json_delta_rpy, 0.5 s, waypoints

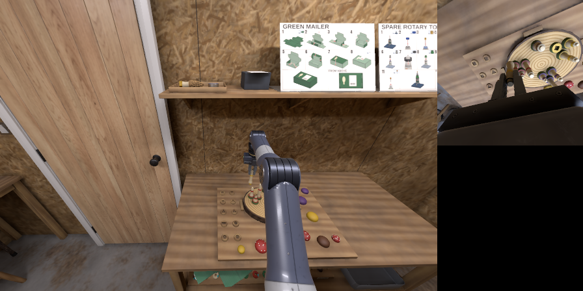R 685 -49 214, 0 1 -100, -8 -100 -1, 16. Base. Camera 33 152 760, 87 -1 -49, -1 -100 0

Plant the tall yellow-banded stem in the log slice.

{"arm": {"position": {"x": -17.0, "y": -117.7, "z": 7.0}, "rotation": {"roll": -0.3, "pitch": 0.1, "yaw": -10.8}, "grip": 0.00}, "base": {"forward": -0.2, "left": 0.2, "turn_left": 0.0}}
